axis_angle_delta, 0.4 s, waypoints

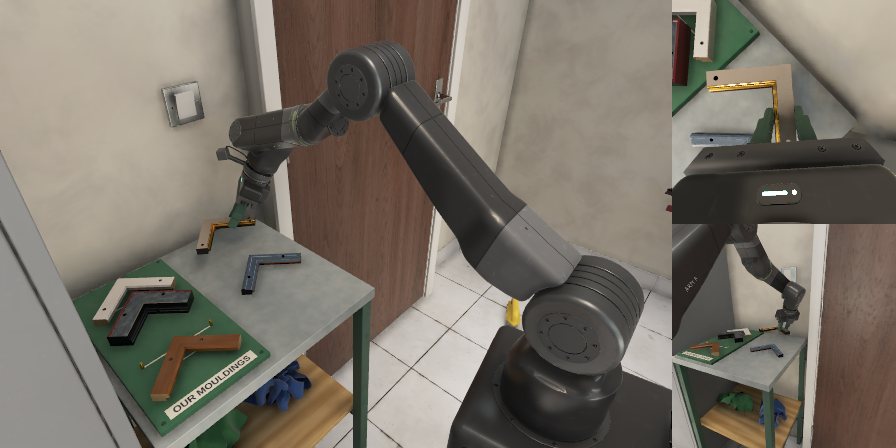R 807 -69 79, 38 34 -86, 67 -74 0, 29. Base. Camera 89 518 633, 48 -69 -54, -82 -57 -2

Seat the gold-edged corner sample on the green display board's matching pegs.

position: -7.6 14.2 0.9; rotation: -0.01 0.04 -1.00 3.4; gripper: 0.0
base: 0.0 0.0 0.0
